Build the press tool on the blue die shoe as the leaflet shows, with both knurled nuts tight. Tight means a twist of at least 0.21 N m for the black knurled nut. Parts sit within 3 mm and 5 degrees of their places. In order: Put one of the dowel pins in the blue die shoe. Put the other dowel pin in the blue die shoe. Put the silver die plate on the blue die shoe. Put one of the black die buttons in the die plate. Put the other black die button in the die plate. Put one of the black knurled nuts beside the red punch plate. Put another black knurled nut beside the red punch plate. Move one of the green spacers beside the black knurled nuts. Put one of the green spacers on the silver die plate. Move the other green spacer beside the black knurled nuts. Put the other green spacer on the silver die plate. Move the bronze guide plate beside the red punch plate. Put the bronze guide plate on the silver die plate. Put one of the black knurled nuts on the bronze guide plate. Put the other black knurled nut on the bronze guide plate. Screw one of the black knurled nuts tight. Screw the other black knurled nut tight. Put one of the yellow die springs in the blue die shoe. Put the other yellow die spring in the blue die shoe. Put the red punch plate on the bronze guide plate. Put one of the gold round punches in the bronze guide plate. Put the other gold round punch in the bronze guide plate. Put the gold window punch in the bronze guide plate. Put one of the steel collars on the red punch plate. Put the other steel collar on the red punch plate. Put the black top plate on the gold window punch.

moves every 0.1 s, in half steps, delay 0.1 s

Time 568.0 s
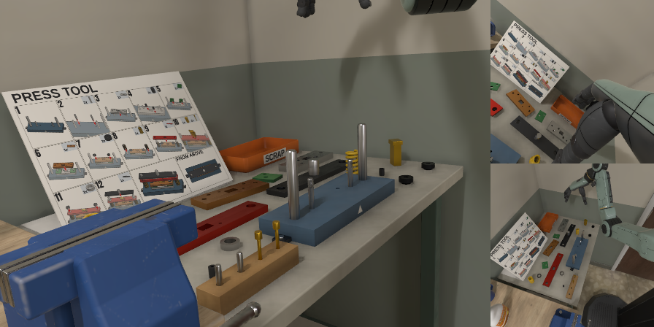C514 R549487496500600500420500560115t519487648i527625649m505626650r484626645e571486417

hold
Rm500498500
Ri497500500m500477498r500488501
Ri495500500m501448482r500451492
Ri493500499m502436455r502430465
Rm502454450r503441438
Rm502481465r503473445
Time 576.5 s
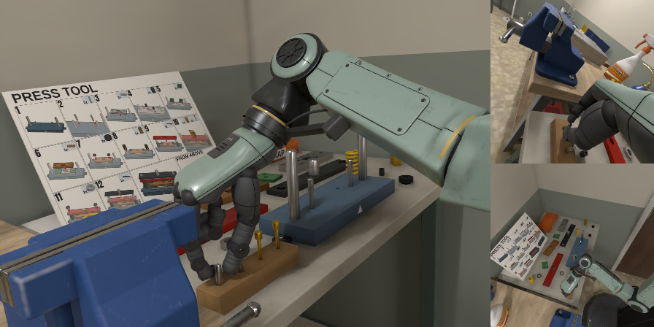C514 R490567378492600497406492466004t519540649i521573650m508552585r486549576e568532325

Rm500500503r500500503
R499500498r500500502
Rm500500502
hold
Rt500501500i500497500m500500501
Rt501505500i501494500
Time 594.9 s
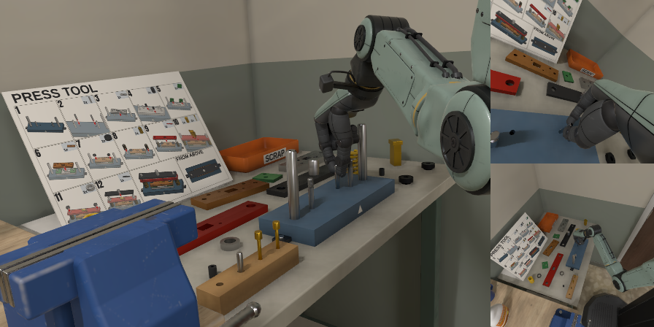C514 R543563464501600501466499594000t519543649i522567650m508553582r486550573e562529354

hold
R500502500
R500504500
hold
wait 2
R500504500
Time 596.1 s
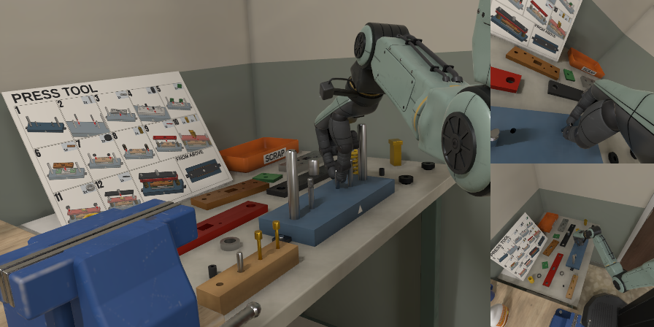C514 R543566464501600501466499594000t519543649i522567650m508553582r486550573e562530353

hold
hold
Rt500502500i500499500
Rt501500500i500499500
Rt500499500i500501500
hold
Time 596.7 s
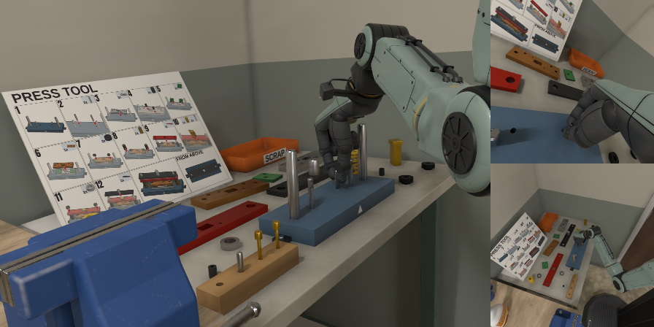C514 R543566464501600501466499594000t519543649i522567650m508553582r486550573e562530353

Rt500499500i500501500
Rt500498500i500502500
Rt500496500i499504500
Rt500497500i499504500m500500502r500500501
Ri499504500m500500503r500499504
Rr500499505
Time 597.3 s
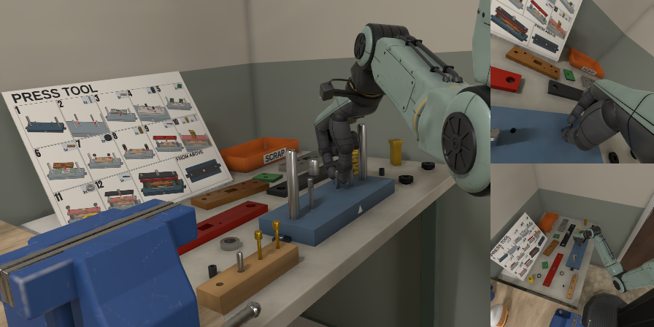C514 R543566464501600501466499594004t519538649i521571650m508553583r486550574e562530353

R500488500m500500503r500499504
R500464500m500500503r500500503
R488454487i500501500
R470460469i500501500m500500503r500500501
R454474452
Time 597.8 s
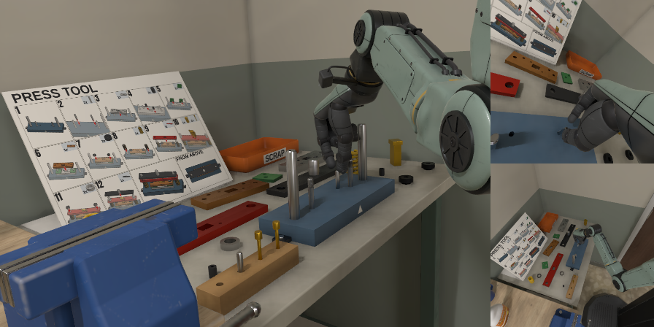C514 R541559462501600502467499594005t519538649i521574650m508552588r486549580e562530352

R448486446
R453504454
R472520473
R488522487
R497512497
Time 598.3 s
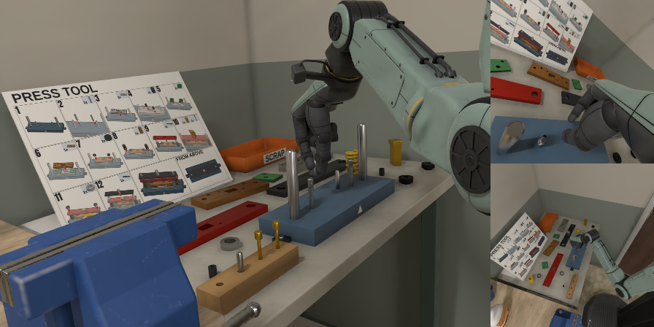C514 R531558451501600502467499594006t519538649i521574650m508552590r486549580e561531345

R499504498
hold
hold
B496500500
B485500500
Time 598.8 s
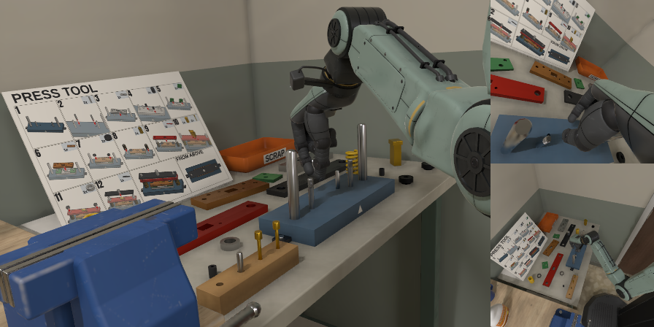C514 R530560451501600501466499594006t519538649i521574650m508552590r486549580e561531344

B471500500
B461500500
B458500500
B463500500
B474500500
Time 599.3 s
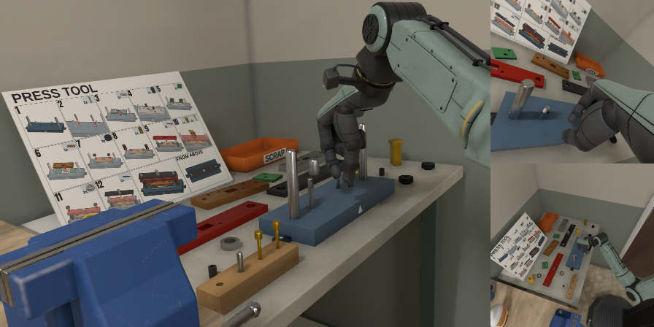C514 R543559441501600501466499594006t519538649i521574650m508552590r486549580e574531334

B488500500
hold
hold
hold
hold
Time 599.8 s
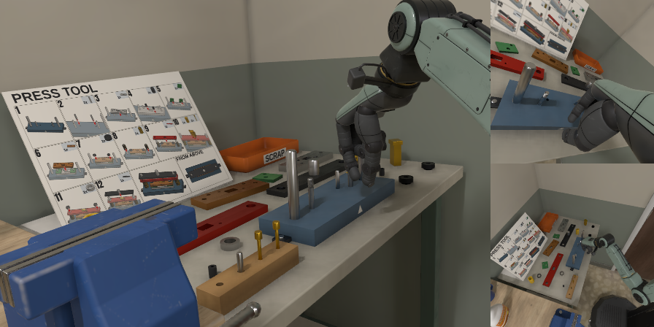C514 R548560437501600501466499594006t519538649i521574650m508552590r486549580e579531330

R501472497
R496448495
R480432482
R463432463500500500500
R445456445503500501500
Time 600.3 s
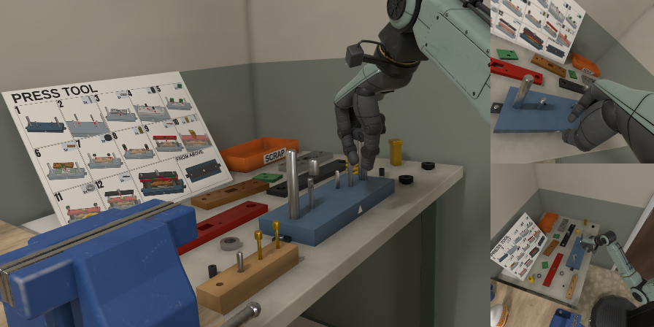C514 R545548434501600502467499594006t519538649i521574650m508552590r486549580e578531332

R433486432
R429504427501500502500
R429510427502500504500
R429514427502498504500
R429514427501498502500
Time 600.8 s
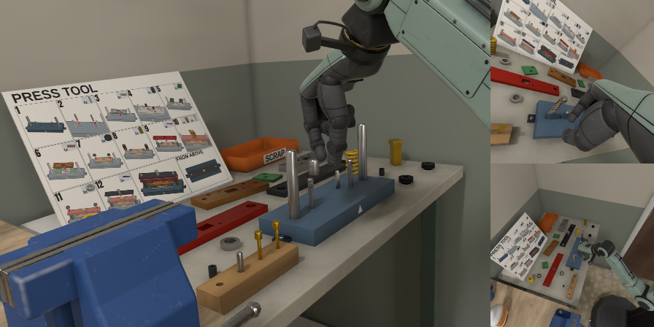C514 R529546418500600504467496594006t519538649i521574650m508552590r486549580e579532322

R429514427501500502500
R428514426502500504500
R429516427
R430514429501498502500
R437514435501498502500
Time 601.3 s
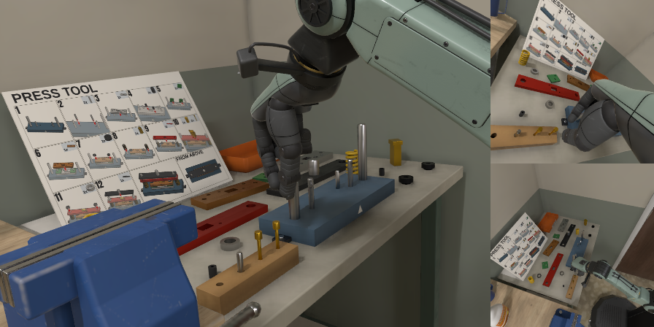C514 R510550397498600506467493594006t519538649i521574650m508552590r486549580e584532316

R447514444501500502500
R464520465501500502500
R482526483
R493520494
R499508498
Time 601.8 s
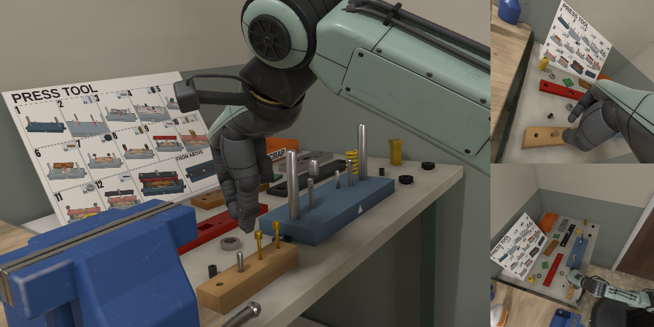C514 R498555385498600508467491594006t519538649i521574650m508552590r486549580e585532317

hold
hold
R500500500
hold
R500504500
R498520501
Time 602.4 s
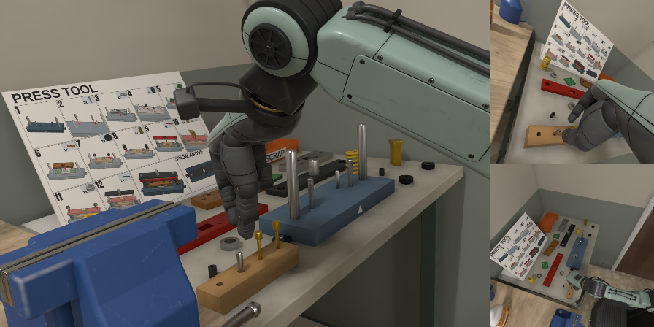C514 R497556384497600508467492594006t519538649i521574650m508552590r486549580e585532316

R494538502
R495542504
R497538503
R499528503
R501520502
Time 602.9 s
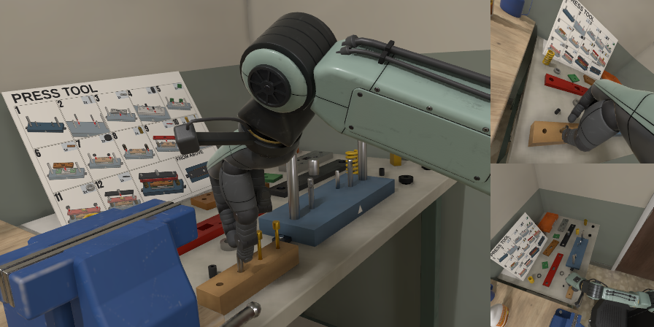C514 R497565385498600508467492594006t519538649i521574650m508552590r486549580e586532316

R500510500
hold
R500500500
Rt500502500i500499500
Rt500506500i500496500
hold
